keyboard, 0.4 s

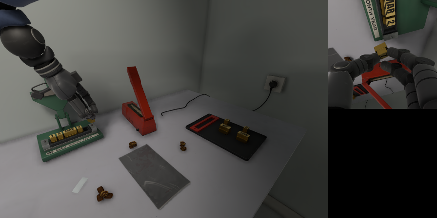R -267 246 479, 23 90 36, -47 -23 86, 6, tips 0 -16 175, 15 18 179, -15 7 174. Base. Camera 370, 0 44 90, 100 0 0

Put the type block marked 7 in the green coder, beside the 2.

> a34 f14 w14 i2 e7 l1 x6
